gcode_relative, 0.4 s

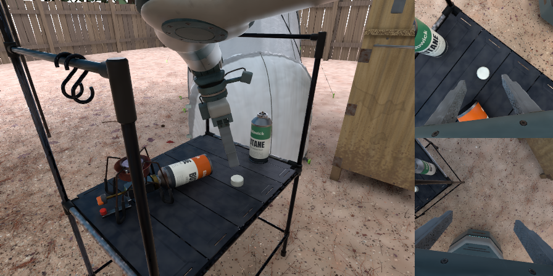R 718 14 447, 0 0 -100, 0 -100 0, 128. L 690 460 101, 0 -26 -97, -100 -2 0, 75. Camera 125 553 429, 90 -5 -44, -6 -100 -2

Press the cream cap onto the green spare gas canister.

T2 G91 G1 X1.3 Y-12.2 Z-53.8 A0.3 B-0.3 C0.5 S74.6
